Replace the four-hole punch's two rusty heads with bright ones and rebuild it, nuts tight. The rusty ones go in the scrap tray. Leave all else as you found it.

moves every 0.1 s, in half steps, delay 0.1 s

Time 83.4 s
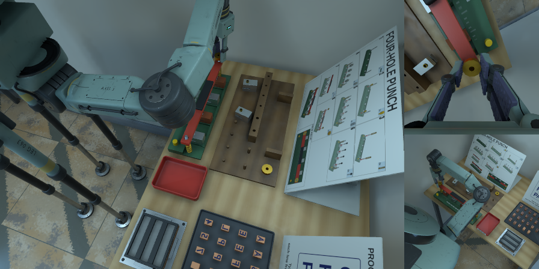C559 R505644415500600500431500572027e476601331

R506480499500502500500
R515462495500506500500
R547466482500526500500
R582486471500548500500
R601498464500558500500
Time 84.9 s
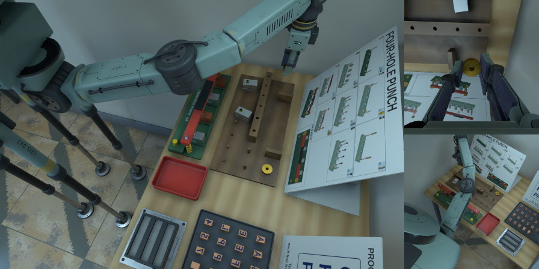C559 R560646396499600500531500595027e482601354

R502570501
R500540500
R500512500
hold
R499500502
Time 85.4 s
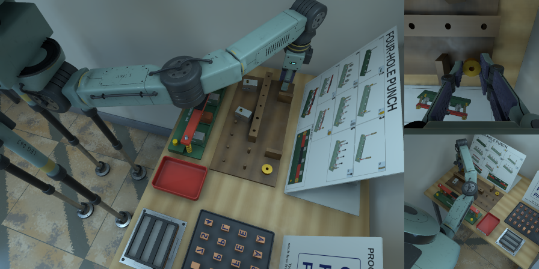C559 R561661395500600500532500595027e483609350

R499502502
R500510500
R500520500
R500526500
R500526500
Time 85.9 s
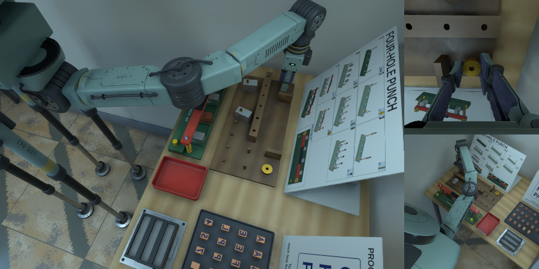C559 R561663396500600500532500595027e483610350

R500514500
R500504500
hold
hold
R500500500498500499514
hold
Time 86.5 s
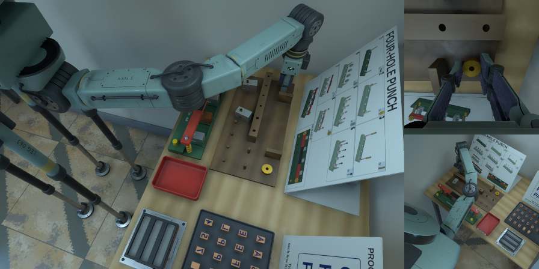C559 R561666396500600501532499595027e483611350

R500500500500500500500
hold
hold
hold
R500482500
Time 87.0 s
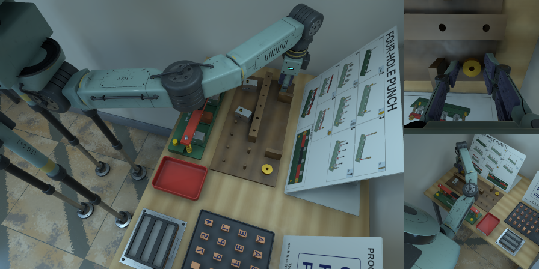C559 R561666396500600500532500595041e483611350

R500448500
R500414500
R500396500
R486400496500508500503
R463412491500524500500
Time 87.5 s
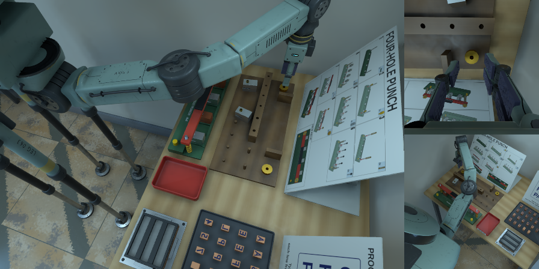C559 R561651396500600500532500595041e482604352

R435440483500544500500
R412472475499558502500
R399496472501566503500
R393502470501570503500
R393502470501570503500
